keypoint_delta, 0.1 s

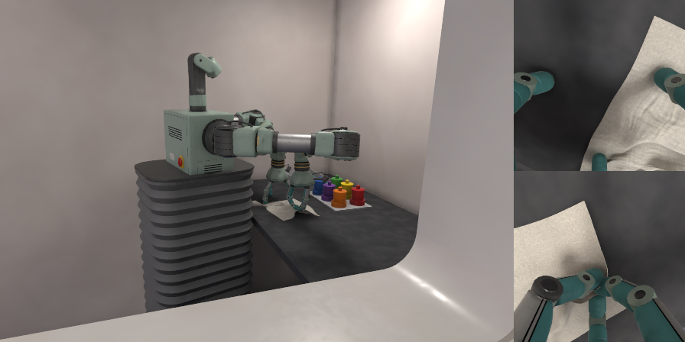R 182 476 1324, 4 99 -10, -63 -6 -78, 6, tips 0 -4 145, -6 5 144, -19 9 142. L 87 500 1520, -4 99 10, 99 5 -16, 114, tips 0 64 145, 49 -28 146, -64 -37 143. Base. Camera 1396, 0 24 97, 100 -1 0

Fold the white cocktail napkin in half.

R500500500506501509494499493t500520487i481480480m515493493 L502502504475498505525500495t500485501i487507499m520512504 B500500500
